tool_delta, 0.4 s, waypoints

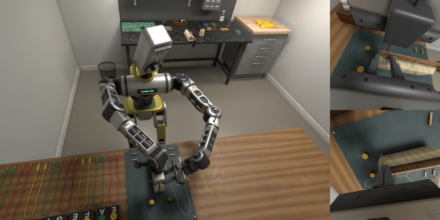R 15 848 355, -1 100 0, -19 0 98, 1. L 51 851 362, -75 64 -14, -18 0 98, 30. Base. Camera 1808, 5 72 69, 100 -7 0

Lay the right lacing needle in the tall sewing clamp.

R539501501500500500499 L499500491 B500500500
